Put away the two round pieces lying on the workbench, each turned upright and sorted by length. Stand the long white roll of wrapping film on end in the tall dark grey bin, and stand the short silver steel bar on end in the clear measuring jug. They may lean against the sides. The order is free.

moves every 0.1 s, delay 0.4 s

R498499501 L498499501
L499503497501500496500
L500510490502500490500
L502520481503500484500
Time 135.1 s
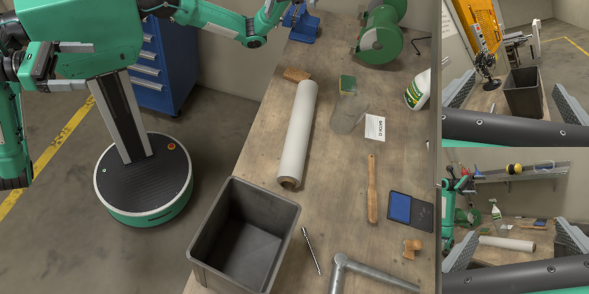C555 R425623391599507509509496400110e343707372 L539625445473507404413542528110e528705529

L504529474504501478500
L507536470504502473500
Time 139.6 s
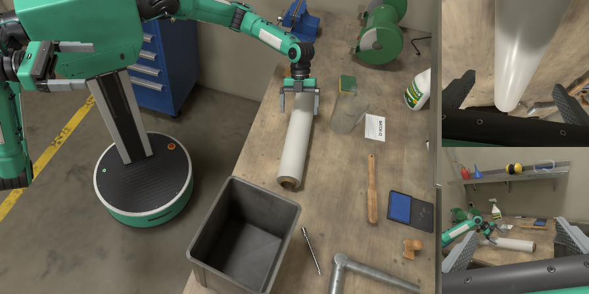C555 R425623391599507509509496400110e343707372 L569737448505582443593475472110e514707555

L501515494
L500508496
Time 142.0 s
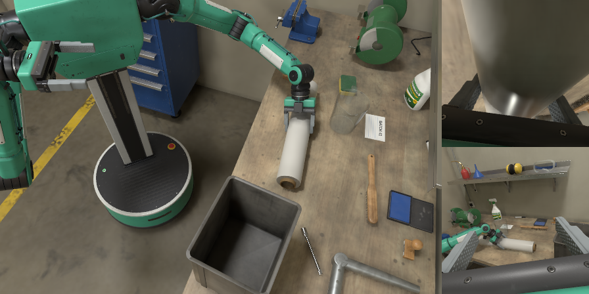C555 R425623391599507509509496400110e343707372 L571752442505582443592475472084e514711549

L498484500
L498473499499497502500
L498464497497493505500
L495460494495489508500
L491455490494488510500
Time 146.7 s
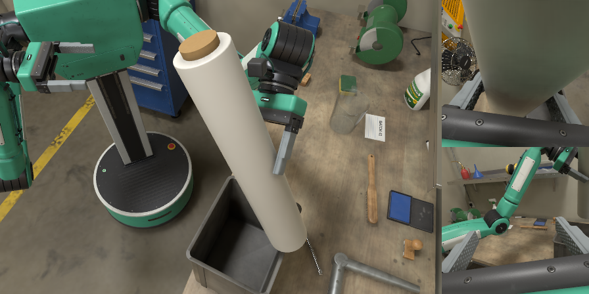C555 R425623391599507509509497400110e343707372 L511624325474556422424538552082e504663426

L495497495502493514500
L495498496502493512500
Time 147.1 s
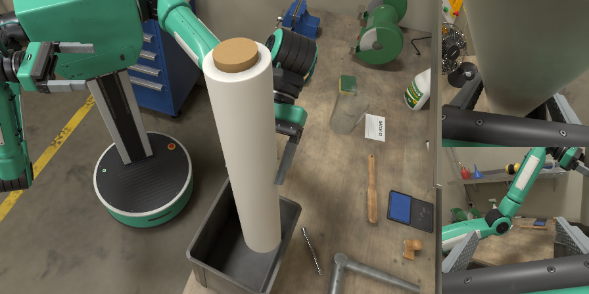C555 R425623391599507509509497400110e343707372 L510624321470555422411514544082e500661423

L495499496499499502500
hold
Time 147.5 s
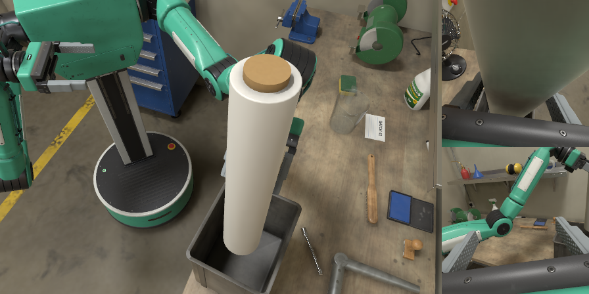C555 R425623391599507509509497400110e343707372 L508626318469554422407501538082e498661422

L499495504498500500500
L499496503
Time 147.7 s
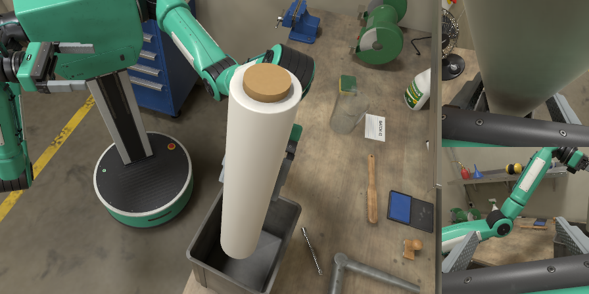C555 R425623391599507509509497400110e343707372 L508627316469554422407500537082e497661421

L499505504
L499516505
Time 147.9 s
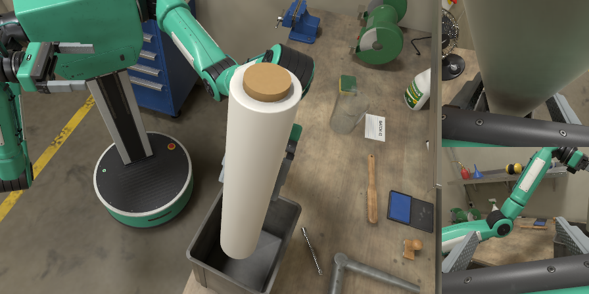C555 R425623391599507509509497400110e343707372 L508627316469554422407500537082e497661422

L499532505e503528506
L500541504500501500500e502532508
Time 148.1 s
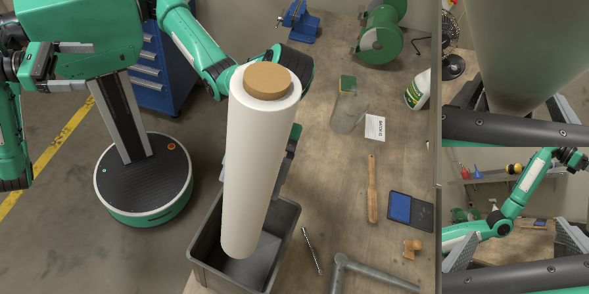C555 R425623391599507509509497400110e343707372 L508627317469553421407500537082e497662422

L500546504e500535509
L499546504501500500500e498533508
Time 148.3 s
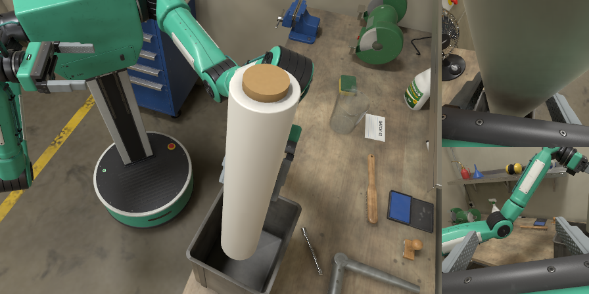C555 R424623391599507509509497400110e343707372 L508631317469553421407501537082e497666422

L498546503e497532509
L498546503e497530509
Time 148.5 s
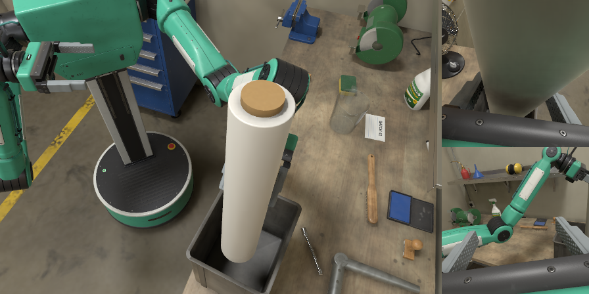C555 R425623391599507509509497400110e343707372 L508640317469553421407501537082e498674424

L498545503500500500500
L498545504501500500500
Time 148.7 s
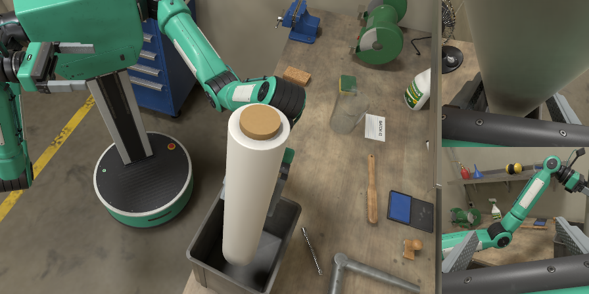C555 R425623391599507509509497400110e343707372 L508651317469554422407501537082e498681426

L498546503
L499545503
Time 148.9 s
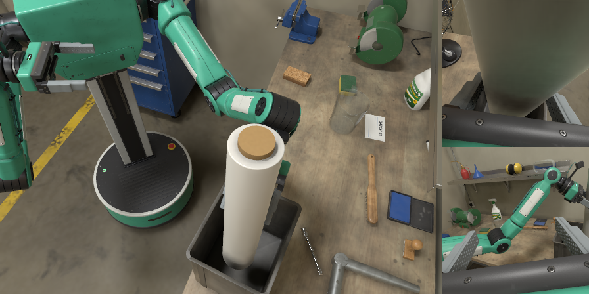C555 R425623391599507509509497400110e344706372 L508662317469555422407501537082e497689429

L499539503500500501500
L499531504501500500500
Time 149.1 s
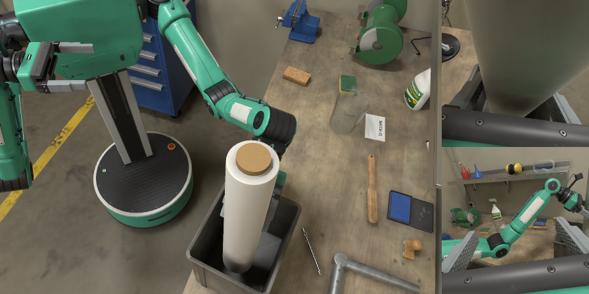C555 R425623391599507509509497400110e343707372 L508670317470556423407501537082e497692430

L498522503
L498515503
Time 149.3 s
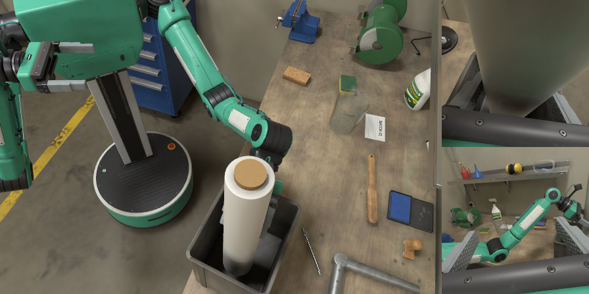C555 R425623391599507509509497400110e343707372 L508684317470556423407501537082e494701434

L498508503
L499504503
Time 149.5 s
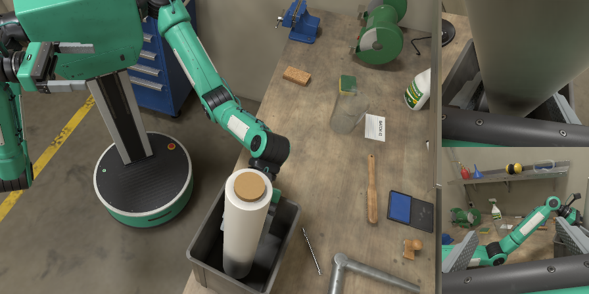C555 R425623391599507509509497400110e343707372 L508692317470557424407500537082e493704436

hold
hold
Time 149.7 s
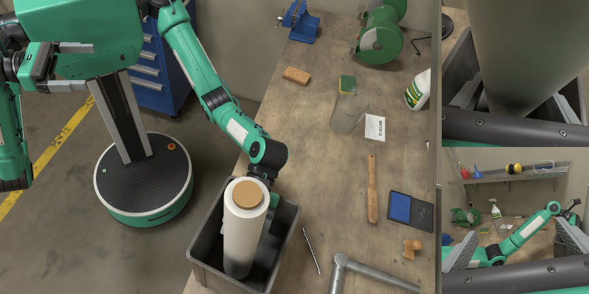C555 R425623391599507509509497400110e343707372 L508696317470558424407500537082e493706436

L499502502
hold
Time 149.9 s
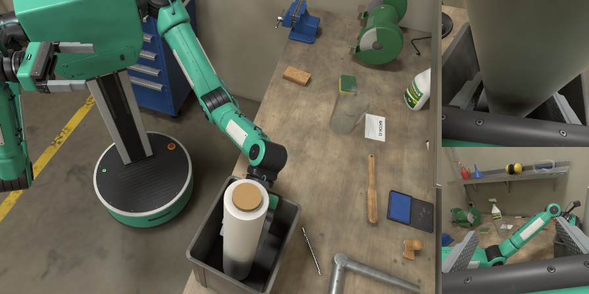C555 R425623391599507509509497400110e343707372 L508697317470557424407501537082e492707437

L500496502499500501500
hold
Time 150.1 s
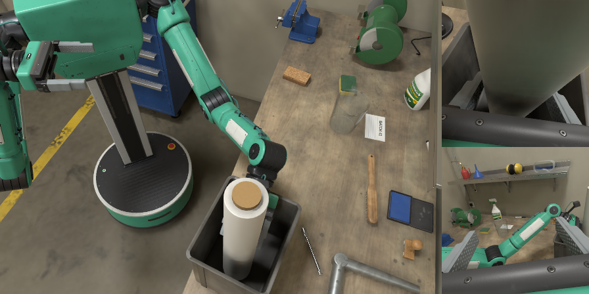C555 R424623391599507509509496400110e343707372 L508697318470557423407501537082e492707437

hold
L499496502499500500500
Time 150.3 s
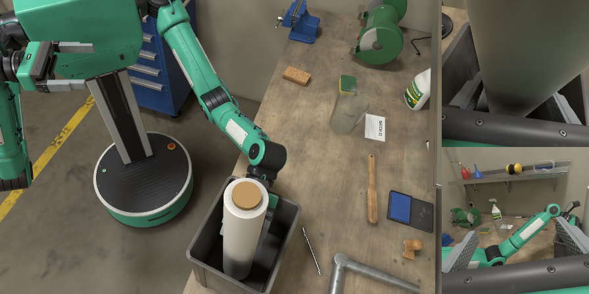C555 R424623391599507509509497400110e343707372 L508697318470557423407501537082e492707437

hold
L499495503
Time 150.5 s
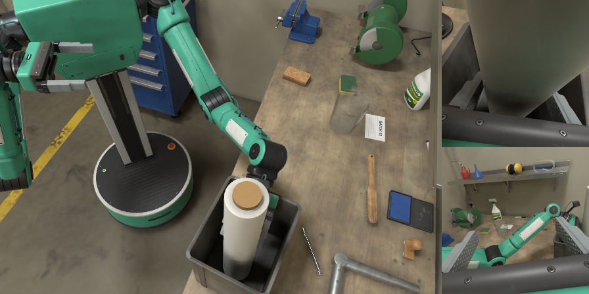C555 R424623391599507509509497400110e343707372 L508697318470557423407500537082e492707437

hold
hold
hold
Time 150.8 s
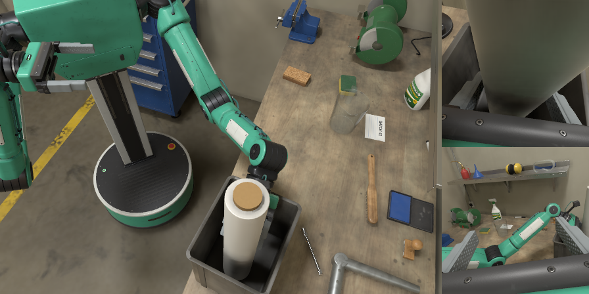C555 R424623391599507509509497400110e343707372 L508697317470557423407500537082e492707437

L499499502500500500528
L498501501
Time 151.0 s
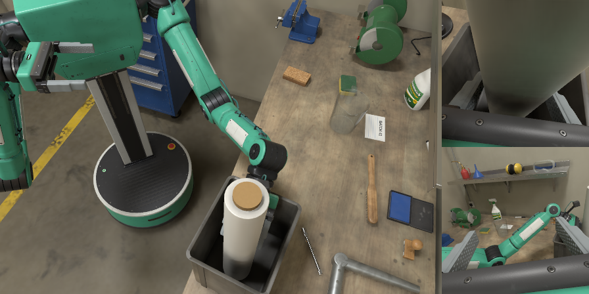C555 R425623391599507509509497400110e343707372 L508697317470557423407500537082e492707437

L498504501501500500500
hold
hold
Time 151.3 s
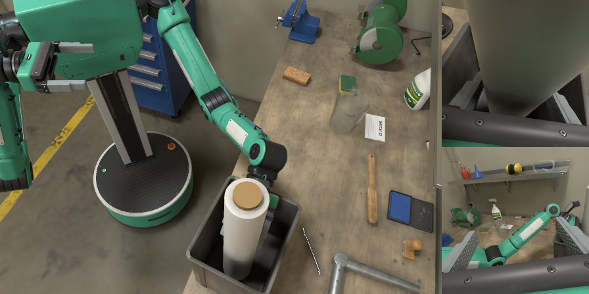C555 R424623391599507509509497400110e343707372 L508697317470557423407500537085e492707437

L500499501
L499497502
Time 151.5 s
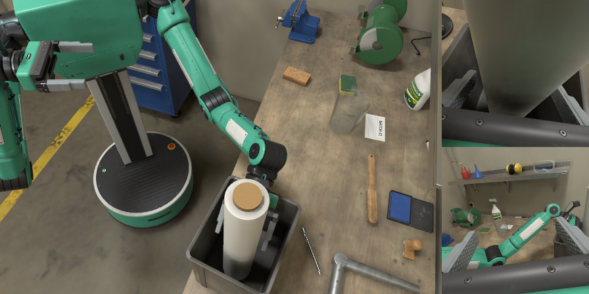C555 R424623391599507509509496400110e343707372 L508697318470557424407500537110e492707437

L500495506
L502493510
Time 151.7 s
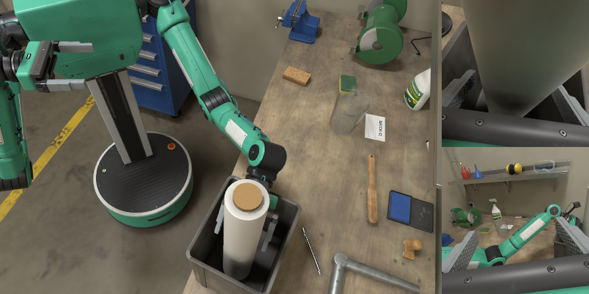C555 R424623391599507509509496400110e343707372 L508698317470557424407500537110e492707437

L506488516
L508483521
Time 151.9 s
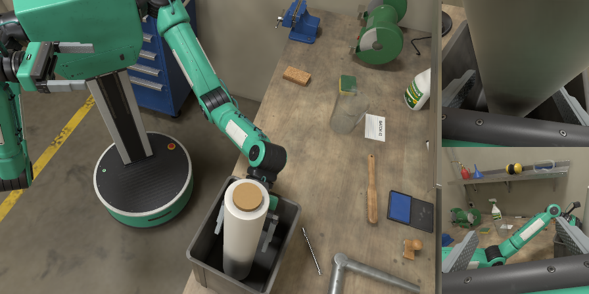C555 R424623391599507509509497400110e343707372 L508698317470557424407500537110e492707437

L511478528
L513475533
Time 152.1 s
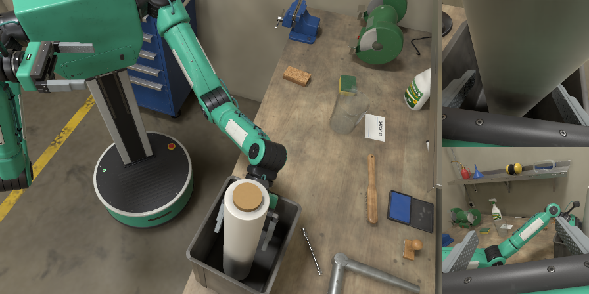C555 R424623391599507509509497400110e343707372 L508697319470557424407500537110e493708438

L513473536
L513473537
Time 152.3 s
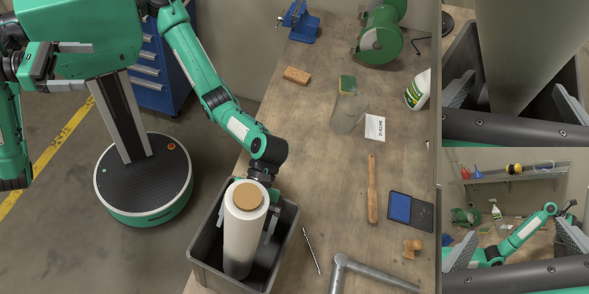C555 R424623391599507509509497400110e343707372 L510694323470557424407500537110e494708439

L513473536
L513474535
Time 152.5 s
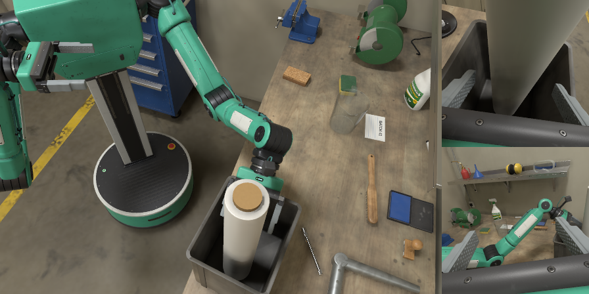C555 R424623391599507509509496400110e343707372 L513689330470557424407500537110e497709442

L511477530
L508482524
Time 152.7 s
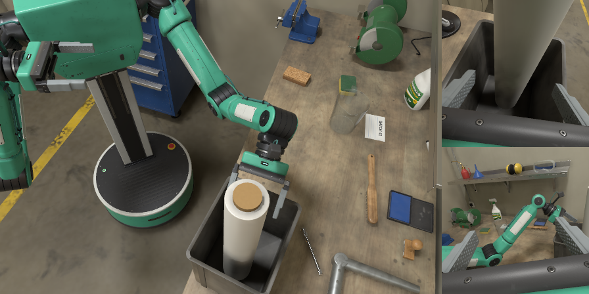C555 R424623391599507509509496400110e343707372 L516683337470557424407500537110e500709445

L505489514
hold
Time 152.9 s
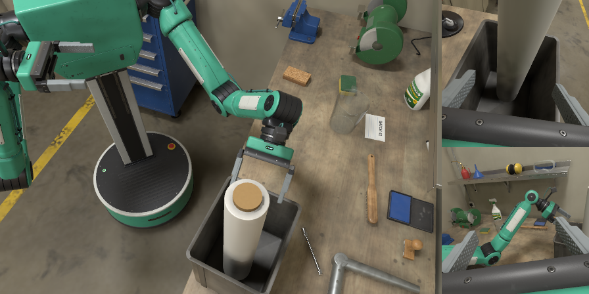C555 R424623391599507509509496400110e343707372 L519678344470557424407500537110e503709447

hold
hold
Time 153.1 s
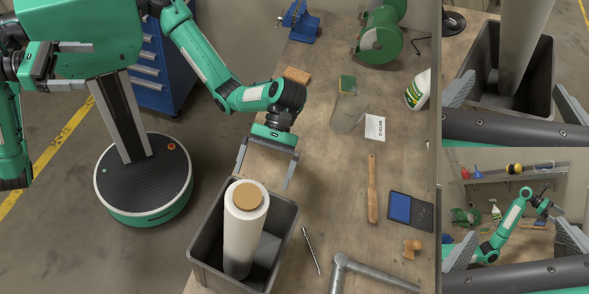C555 R424623391599507509509496400110e343707372 L520675349470557424407500537110e504709448

L506504504501497500460
L515511509502494499460
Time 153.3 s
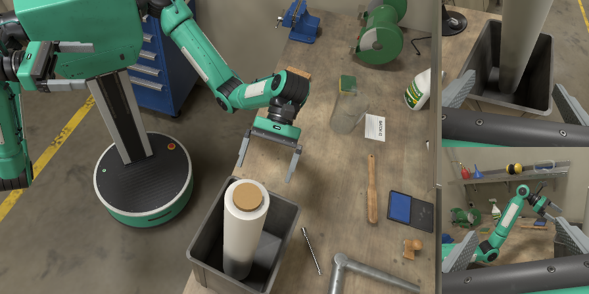C555 R425623391599507509509496400110e343707372 L522673351470557424407500537110e506708449

L525519512502491499460
L532525513503489499460e507510519
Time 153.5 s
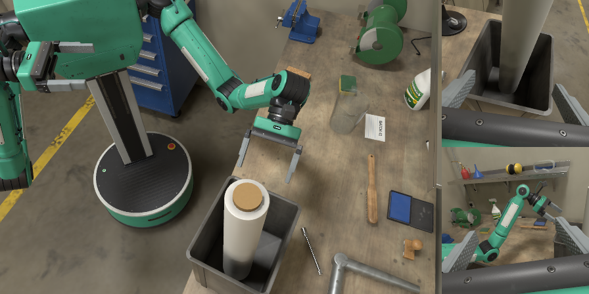C555 R424623391599507509509497400110e343707372 L521674351470558424407500537110e506708449

L536530511503488499477e506511520
L537535509502487499500e503512518
